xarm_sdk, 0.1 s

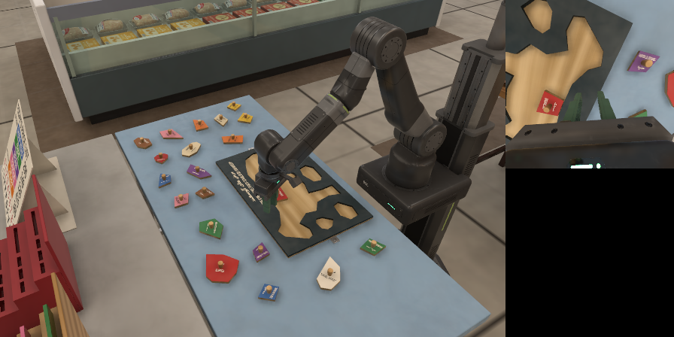R 572 -65 73, -1 0 -100, 89 46 -1, 28. Base. Camera 1024 684 945, -36 -68 -64, -88 47 -1
arm.set_servo_cartesian([571.6, -65.3, 73.3, -179.7, -0.2, 117.2])
arm.set_gripper_position(219)
base.move(0.0, 0.0, 0.0)

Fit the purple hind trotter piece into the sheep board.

arm.set_servo_cartesian([605.4, -28.1, 72.5, -179.9, -0.3, 117.2])
